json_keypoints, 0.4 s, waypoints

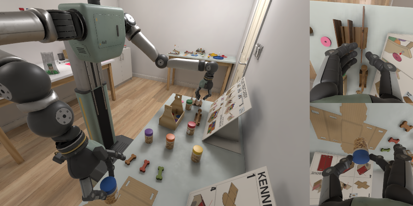R 522 -521 171, 32 11 -94, -35 94 0, 38, tips 0 -30 145, 23 83 143, 0 26 146, -23 83 143. L 656 310 80, -10 5 -99, 100 1 -10, 19, tips 0 19 145, 23 -18 147, 0 -18 147, -23 -18 147. Base. Camera 732 -660 566, -37 78 -51, 90 44 2
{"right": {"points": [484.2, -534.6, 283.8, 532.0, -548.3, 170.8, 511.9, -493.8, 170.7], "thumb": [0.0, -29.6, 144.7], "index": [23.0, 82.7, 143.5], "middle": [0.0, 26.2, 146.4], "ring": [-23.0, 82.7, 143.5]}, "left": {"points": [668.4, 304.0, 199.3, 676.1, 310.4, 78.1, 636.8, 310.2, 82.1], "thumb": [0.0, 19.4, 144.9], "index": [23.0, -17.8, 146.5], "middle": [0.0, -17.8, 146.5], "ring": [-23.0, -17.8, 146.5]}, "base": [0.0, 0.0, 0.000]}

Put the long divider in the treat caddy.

{"right": {"points": [483.7, -534.5, 284.3, 529.0, -541.1, 171.3, 514.1, -500.9, 171.1], "thumb": [0.0, -21.6, 142.7], "index": [23.0, 82.9, 143.3], "middle": [0.0, 14.4, 143.3], "ring": [-23.0, 82.9, 143.3]}, "left": {"points": [670.4, 307.7, 197.3, 676.5, 308.9, 75.9, 637.0, 307.5, 80.4], "thumb": [0.0, 19.7, 145.3], "index": [23.0, -18.1, 146.6], "middle": [0.0, -18.1, 146.6], "ring": [-23.0, -18.0, 146.6]}}
